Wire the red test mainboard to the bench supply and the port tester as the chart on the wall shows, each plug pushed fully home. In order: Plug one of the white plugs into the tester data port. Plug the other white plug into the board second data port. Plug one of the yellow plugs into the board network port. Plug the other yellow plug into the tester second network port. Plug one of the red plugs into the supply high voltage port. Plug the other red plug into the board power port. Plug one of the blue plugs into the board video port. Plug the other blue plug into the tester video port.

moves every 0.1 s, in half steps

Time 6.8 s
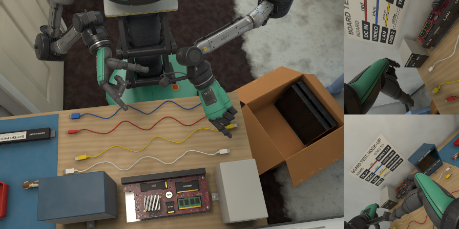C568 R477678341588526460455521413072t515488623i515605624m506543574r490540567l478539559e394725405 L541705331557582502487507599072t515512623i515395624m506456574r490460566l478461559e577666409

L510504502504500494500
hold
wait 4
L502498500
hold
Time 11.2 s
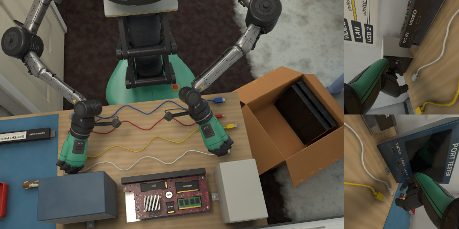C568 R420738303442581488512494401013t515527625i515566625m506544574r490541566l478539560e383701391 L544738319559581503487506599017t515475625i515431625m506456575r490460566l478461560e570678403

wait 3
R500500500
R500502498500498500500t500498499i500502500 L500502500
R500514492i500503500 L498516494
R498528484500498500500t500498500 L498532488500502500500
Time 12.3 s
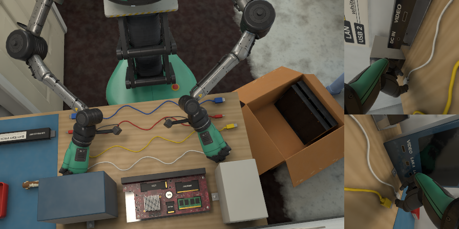C568 R420747299442581488514495401016t515525625i515569625m506543574r490541566l478539560e386704391 L543748317559581503488505599017t515475625i515431625m506456575r490460566l478461560e566683401

R500512502 L500512502
hold
Rt502499500
Lt502502500
Rt503498500
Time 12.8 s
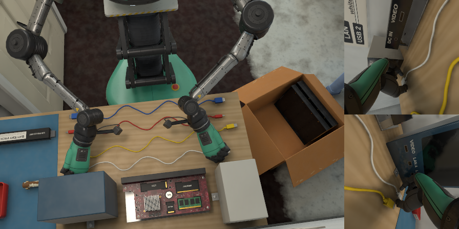C568 R420748299443581487514495401015t513526624i515569625m506543574r490541566l478539560e386704391 L543749317559581502488506599016t513474624i515431625m506456575r490460566l478461560e566684401

Lt503502500
Rt503501500i500498500 Lt502498500i500502500
R496502500t502503500i500496500 L502504500t502496500i500504500
R496500498t502503501 L502502500
R496502498t502503501i500496500 Li500504500
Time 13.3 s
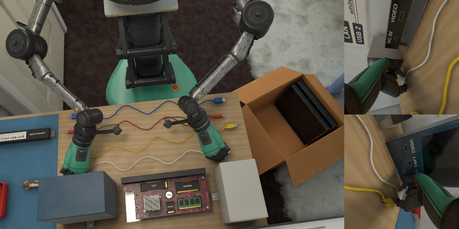C568 R420748299443581487514495401013t514527624i516566625m506543574r490541566l478539560e385704391 L543749317559581503488505599012t513473624i515434625m506456575r490460566l478461560e566684401

R498504498t501504500i500496500 Lt502496500i500504500
Rt502505500i500496500 L500504500t502496500i500504500
R498506500t502506500i500496500 Lt502496500i501504500
Ri500495500 Lt502496500i501504500
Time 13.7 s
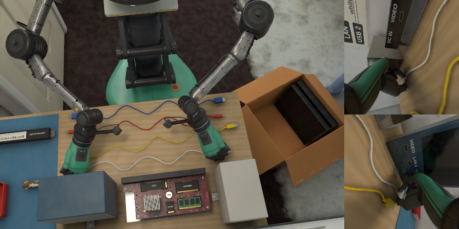C568 R420748299443581487514495401008t513530625i516561625m506543574r490541566l478539560e385704391 L543749317559581502488506599008t513471624i516439625m506456575r490460566l478461560e566684401

Rt502506500i500495500 Lt502495500i500504500
R498506498t502507499i500495500 Lt502495500i500504500
Rt502504499i500498499 Lt503494500i500501500
Rt504515495i502488495m500500499r500500499l501500499 Lt504489497i502510497m500500499r500500499l500500499
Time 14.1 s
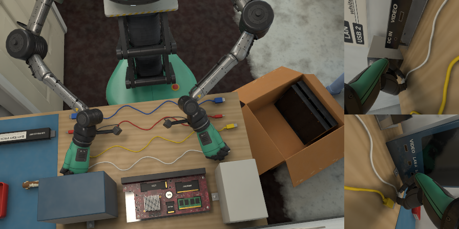C568 R420748299443581487514494401005t512531625i516559626m506543574r490541566l478539560e385704391 L543749317559581502488506599006t512469625i516441626m506456575r490460566l478461560e566684401

Rt505526490i504478490m500500497r500500497l501500497 Lt505478492i504521491m500500497r500500497l501500497
Rt506532486i506471485 Lt506469486i506529485
Rm500500497r500500497 Lm500500497r500500497
Rm500500497r500500497l501501497 Lt505470487i505530485m500500497r500500497l501500498
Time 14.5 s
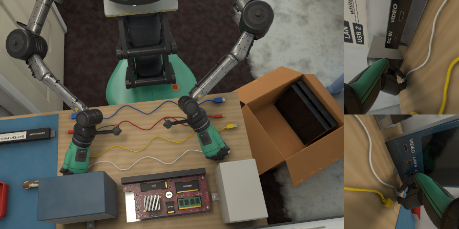C568 R420748299442581487514494401002t512534624i517558625m506543571r490540563l479539557e385704391 L543749317559581502488506599002t513466624i516442625m506456572r490460563l479461557e566684401

Rm500500497 Lm500500497l501500498
Rm500500497r500500497 Lm500500497r500500497l500500498
Rt508529487i506472486m500500497r500501497l500500498 L502502500m500500497r500500497l500500498
hold
R498502502m500500497r500501497l500500498 L502498500i506529485m500500497r500499497l500499498
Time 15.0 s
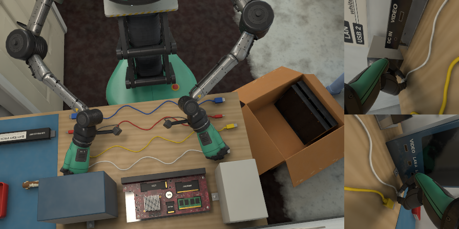C568 R420748299443581487514494401002t512534624i516558625m506544567r490541559l479540553e385704391 L543749317559581502488506599003t512467624i516443625m506456567r490460559l479461554e566684401

R498488502 L502486500
R498472502m500500497l500501499 L498470500500502500500t506473489i505526488m500500497l500499498
R500454504500492500500t507526489i505474488m500501498r500501499l500501499 L486454504500508500500t504481493i503518492m500500497r500499498e508474500
R500448510500484500500t506518494i503482493m500501498r500501499l500501499 L470450507500516500500t504486496i502514495l500499499
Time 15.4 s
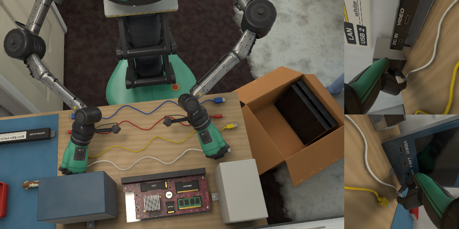C568 R420744299443581487515494401002t512534624i516558625m506544564r490541557l479540552e384702392 L543745317559581502490506599003t512467624i516442625m506456565r490459557l479460552e567681402

R496452514500476500500t505513496i502487495l500501499 L454454509500524500500m500499498r499499499l500499499
R494458518500468498500r499501499 L440460509500532500500r499498500
R494462520500464500500 L434462509500536500500
R496462522502464500500t503517495i503483494 L432462508500536500500
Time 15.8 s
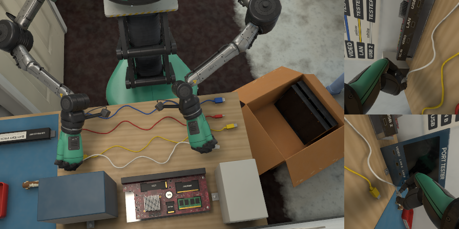C568 R419734302447581474537494407004t515533624i516558625m506545563r490543556l478542551e374698396 L530735318558581488513506599004t513468624i516442625m506455562r490457556l478458551e569677402

R496464520502464500500t503520493i504480492 L434466509502536500500e500478498
R496466516500464498500t503524491i504478490 L436470509502536500500e500478498
R496474514500464498500t503527489i504475488 L438474505500536500500t503483494i503515494e502484500
R496480510500464498500t505529488i502473486 L438480501500536500500t502485495i502513495e498492498
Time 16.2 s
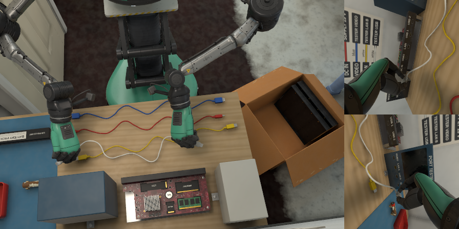C568 R419727306456581461560494420003t512533624i519557625m506545563r490543556l478542551e365693403 L516728319553580473538505592004t514468624i516442625m506455562r490457556l478458551e569673402

R496488506502464500500t507530487i503472485 L440488499500538500500e496494498
R496494504502464500500i505472486 L442494497500538502500i502514495e496496498
R496498502500464498500 L444498495500536502500t503483495i503515494
R496500500500462498500 L446502493500536500500
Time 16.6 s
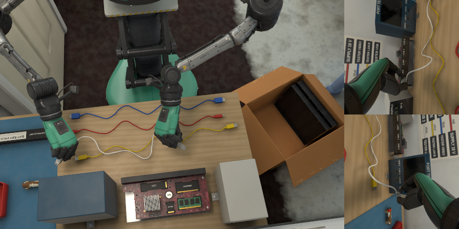C568 R419725306468581451579495439003t512533624i517557625m506545563r490543556l478542551e360689407 L503727318544580460561505579004t513468624i516442625m506455562r490457556l478458551e568672401

R496500498500462500500 L446500493500536500500t503480494i503518493
R496500498500464500500 L446500493500536502500t504477492i503521491
R496500498502464498500 L444500493500538502500t504474490i503524489
R496498498502464498500 L444500493500538500500t505472488i504527487
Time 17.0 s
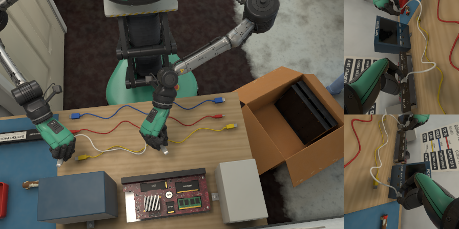C568 R418725306482581444592495462003t512534624i517557625m506545563r490543556l478542551e358687409 L491727316532580450580505559003t512467624i517442625m506455562r490457556l478458551e566672400

R496498498500464500500 L446500493500538500500t506469487i504529485e480486488
R496500498500462500500e502498494 L446500491500536500500t508470487i503529485
R498502496500462498500 L446500489502536500500
R498500492500464498500t509530487 L444502487502536502500t511470487
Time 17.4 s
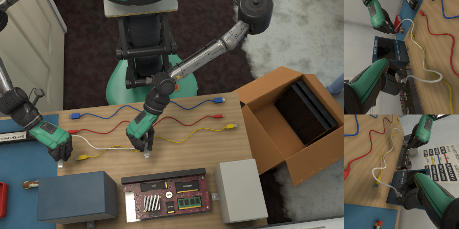C568 R418725305497581441599494488003t512534624i517557625m506545563r490543556l478542551e358686408 L479727314518581444593504536002t509466624i517443625m506455562r490457556l478458551e560670397

R500504486500466500500 L446502479500534502500
R500504480500470500500 L451504475500530500500
R500504482500478500500t507523491i504479490 L463504477500522500500
R500504488500486500500t505515495i502487495m500501499r500501499 L474506483500516500500t506477489i503520489
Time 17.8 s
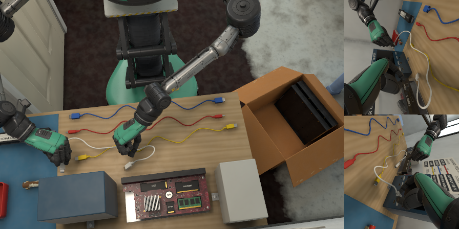C568 R418726301510581442599494509003t515533624i516557625m506545563r490543556l478542551e363690403 L468728309505581441599505516000t511458621i518453622m506455562r490457556l478458551e552670393

R500500494500492500500t503514496i502488496 L486502492r500500499
Lt505505503i498491504m500502512r500503510l501502509
Rt500514495i502487495 Lt505502504i498495504
Lt505500503
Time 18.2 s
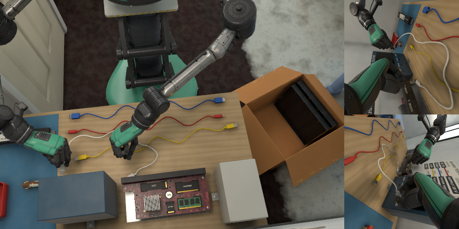C568 R418726300512581442599494513004t517533624i516559625m506546562r490543555l478542551e365690401 L466728308503581441599505512000t512460624i517448625m507457571r490460563l479461557e550671392

Lt503496501i500502500
Lt502486495i502514495m500499499r500500499l500500499
R500500500t499515496i502486495m500499501 Lt503479491i504522491m500500497r500500497l500500497
Lt501496499i500501500l501500497
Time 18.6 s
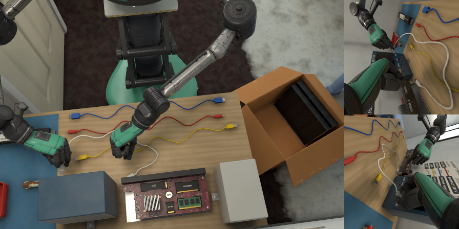C568 R418726300512581443599494513004t516532624i516558625m506546562r490543555l478542551e365690401 L466728308503581441599505512000t514460625i517451625m506456573r490460565l479461558e550671392

Lt501498500i500498501m500500497r500499497l500500498
Lm500499500r500499500l501500500
Lt501494498i501503499m500500501l500500501
Lm500500501
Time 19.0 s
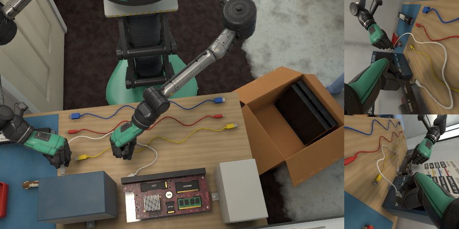C568 R418726300512581443599494513004t514533625i516558625m506545563r490543555l478542551e365690401 L466728308503581441599505512000t514460625i517448626m506456571r490459563l479461557e550671392

Ll500500499
Lt501497499i500500499l501500500
Lt501498499i500499500m500500501r500500501l500500501
hold
Lt501498499i500498500m500500502r500501502
Lt501497499l500500501
Lt501496499
Li500499500
hold
hold
Li500498500
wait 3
Lt501497499
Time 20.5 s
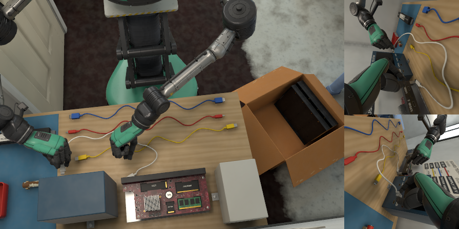C568 R418726300512581443599494513004t514533625i516558625m506545563r490543555l478542551e365690401 L466728308503581441599505512000t514461625i518450625m506456573r490460566l478461559e550671392

Rt500514496
hold
Lt501496499
hold
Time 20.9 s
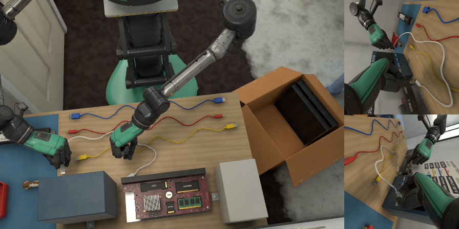C568 R418726300512581443599494513004t512533624i516558625m506545563r490543555l478542551e365690401 L466728308503581441599505512000t514461625i518450625m506456573r490460566l478461559e550671392

hold
hold
Rt503514495
hold
hold
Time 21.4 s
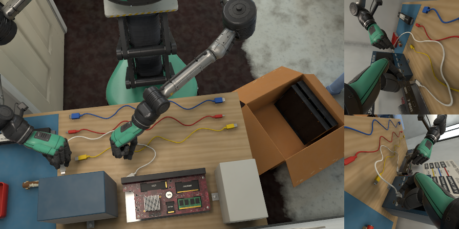C568 R418726300512581443599494513004t512533624i516558625m506545563r490543555l478542551e365690401 L466728308503581441599505512000t514461625i518450625m506456573r490460566l478461559e550671392

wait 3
Lt501497499
hold
hold
Lt501496499
Lr500500499
hold
Rt504514496 Lm500500499
hold
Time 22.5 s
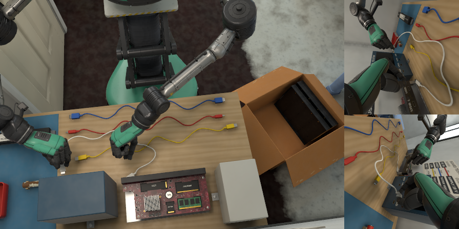C568 R418726300512581443599494513004t512533624i516558625m506545563r490543555l478542551e365690401 L466728308503581441599505512000t514461625i518450625m506456573r490460565l478461559e550671392

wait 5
Lt501497499
hold
hold
hold
Li500498500l501500499
Lt500496499
hold
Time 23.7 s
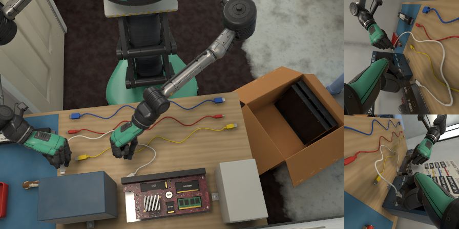C568 R418726300512581443599494513004t513533624i516558625m506545563r490543555l478542551e365690401 L466728308503581441599505512000t514462624i518450625m506456572r490460564l479461558e550671392

hold
Lr500499500
Lt501497499
hold
hold
Lt501496499
hold
Lr500500499
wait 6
Lt501497499
hold
hold
Li500498500
Li500498500m500500499
Li500498500
Li500498500
Li500498500
Rt502514496 Li500498500
Li500498500
Li500498500
Li500498500
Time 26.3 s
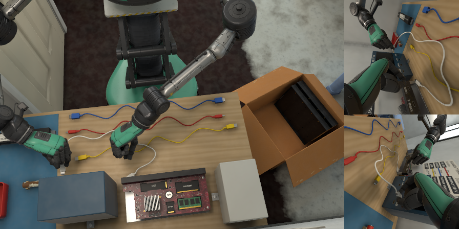C568 R418726300512581443599494513004t513532624i516558625m506545563r490543555l478542551e365690401 L466728308503581441599505512000t514461624i518450625m506456572r490460564l479461557e550671392

Li500498500
Li500498500
Li500498500l500500499
Li500498500
Li500498500
Li500498500
Li500498500
Li500498500
Li500498500
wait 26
Lt501496499
hold
hold
R500510498
R500526494500504500500
R500540490500506500500
R500544486500506500500
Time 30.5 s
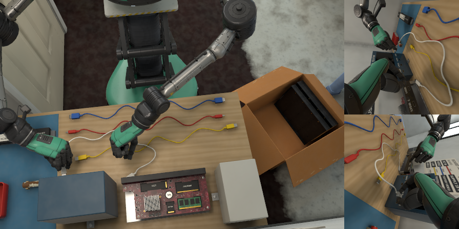C568 R418731299511581442599494510004t513532624i516558625m506545563r490543555l478542551e366692401 L466728308503581441599505512000t514461624i518450625m506456572r490460564l479461557e550671392

R500534482
R502520482
R502508486
hold
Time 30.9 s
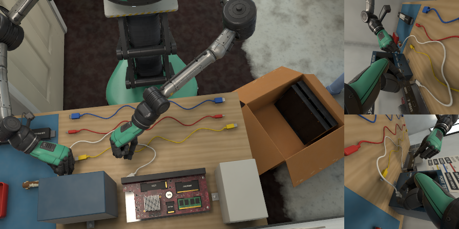C568 R419736295510581442599494509004t513532624i516558625m506545563r490543555l478542551e369694398 L466728308503581441599505512000t514461624i518450625m506456572r490460564l479461557e550671392

R500498500498502502500
hold
R500500500500500500500
R500500500 Lt500497498
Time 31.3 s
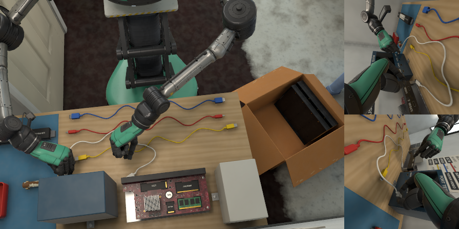C568 R419736295509581442600495508004t513532624i516558625m506545563r490543555l478542551e369694398 L466728308503581441599505512000t514461624i518450625m506456572r490460564l479461557e550671392

hold
Li500498500
Lt501495498i500499499m500500499r500500499
R498498500 Lm500500498r500499498l500500499
R498498496 Lt501495499m500500497l500500498
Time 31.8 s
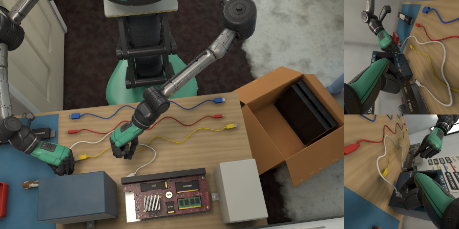C568 R419736295509581442599494508004t513532624i516558625m506545563r490543555l478542551e369694398 L466728308503581441599505512000t514461623i519451625m507456571r490459563l479460557e550671392

R498498494 Lr500499498
R500500494
R500500492 Ll500499499
R502500492
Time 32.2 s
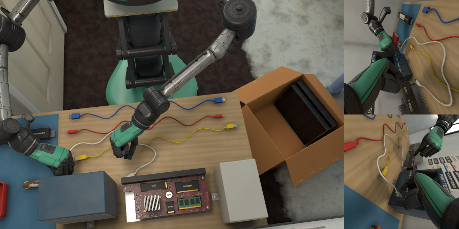C568 R418737294510581442599494509004t513532624i516558625m506545563r490543555l478542551e370694397 L466728308503581441599505512000t514461624i518451625m507456569r490459561l478460555e550671392

R500498490
R500498490
R500500490t502517495i503482493
Rt502520493i504480491 Li500498500
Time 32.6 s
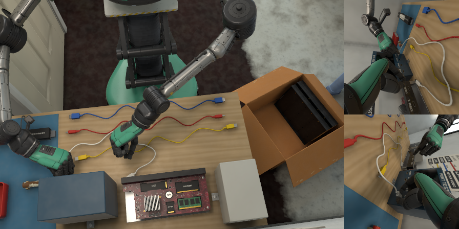C568 R419736293510581442599494509004t514532624i516558625m506545563r490543555l478542551e372695396 L466728308503581441599505512000t514461624i518451625m507456569r490459561l478460555e550671392

Rt502523492i504477490 Li500498500
Rt502526490i504475488 Li500498500
Rt503529488i501473486 Li500498500
Rt504531487i503472485 Li500498500
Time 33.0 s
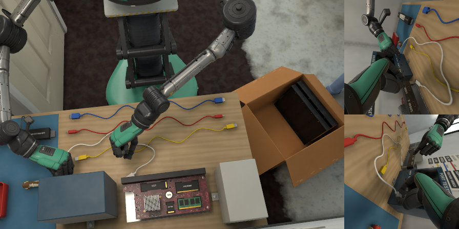C568 R418736292510581442599494508003t513533624i517557625m506545563r490543555l478542551e372695396 L466728308503581441599505512000t514461624i519451625m507456569r490459561l478460555e550671392

Li500498500
Lt500496499i500498500
Lt500496498i500498500
Li500498500
Li500498500
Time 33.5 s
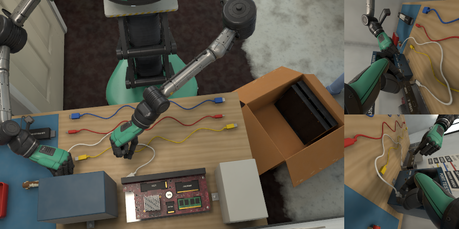C568 R418736292510581442599494509003t513532624i516556624m506545563r490543555l478542551e372695396 L466728308503581441599505512000t513461624i519451625m507456569r490459561l478460555e550671392

R502502494 Li500498500
R504504492 Li500498500
R504504490 Li500498500
R504498490 Li500498500
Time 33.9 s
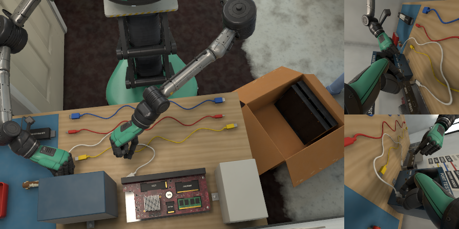C568 R419737292510581442599494508003t513532624i516556624m506545563r490543555l478542551e372695396 L466728308503581441599505512000t513461623i519451625m507456569r490459561l478460555e550671392

R502498490 Li500498500
R502504490 Li500498500
R502506488 Li500498500
R502500488 Li500498500
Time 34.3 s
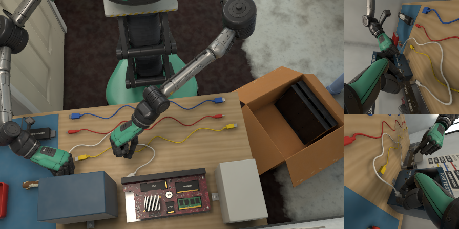C568 R419737292510581442599494509003t514532624i516556624m506545563r490543555l478542551e373695395 L466728308503581441599505512000t513461623i519451625m507456569r490459561l478460555e550671392

Li500498500
R502504486 Li500498500
Li500498500
R500500486 Li500498500
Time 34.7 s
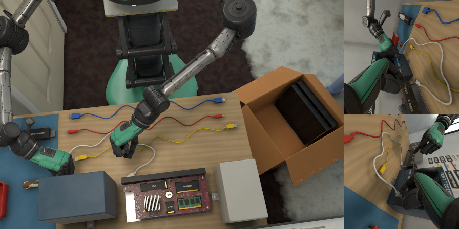C568 R419737291509581442599494508003t514532624i516556624m506545563r490543555l478542551e374695395 L466728308503581441599505512000t513461623i519451625m507456569r490459561l478460555e550671392

Li500498500
R502504490 Li500498500
Li500498500
R500502488 Li500498500
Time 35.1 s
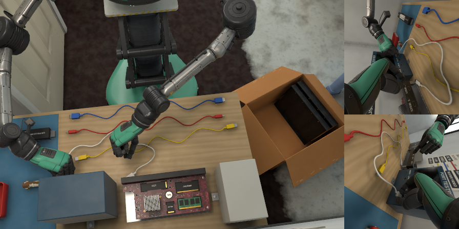C568 R419736291509581442599494509003t515532624i516556624m506545563r490543555l478542551e374695394 L466728308503581441599505512000t513461623i519451625m507456569r490459561l478460555e550671392

Li500498500
R500502488 Li500498500
R500502490 Li500498500
R500502494 Li500498500
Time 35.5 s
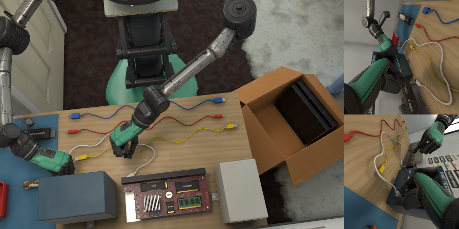C568 R419736291509581442599495509003t515532624i516556624m506545563r490543555l478542551e374695394 L466728308503581441599505512000t513461623i519451625m507456569r490459561l478460555e550671392

R500502498t501531487 Li500498500
Li500498500
Li500498500
Li500498500
Li500498500
Li500498500
Li500498500
Rt501518494i503484493 Li500498500
R500500498t500502500i500498500 Li500498500
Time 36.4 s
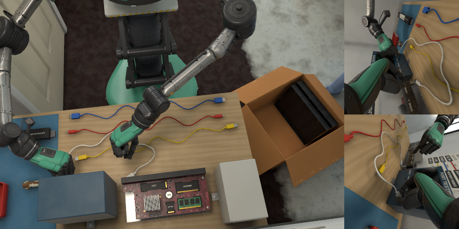C568 R419736291509581442599494508004t514532624i516557624m506545563r490543555l478542551e373695395 L466728308503581441599505512000t513461623i519451625m507456569r490459561l478460555e550671392

R500500500t500499500i500501500 Li500498500
Rt500498500i500501500 Li500498500
R500500498t500498499i500501499 Li500498500
Rt500498500i500502500 Li500498500
